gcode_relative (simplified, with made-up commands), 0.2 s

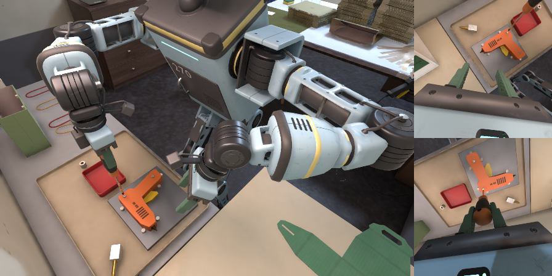R 503 101 234, 0 1 -100, 10 100 1, 33. L 427 304 203, 35 -35 -87, -71 -71 -1, 60. Base. Camera 606 555 712, -50 -49 -71, -70 71 1

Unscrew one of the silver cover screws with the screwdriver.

T1 G91 G1 X-1.2 Y-0.1 Z0.7 A0.3 B0.4 C-24.4 S0.8
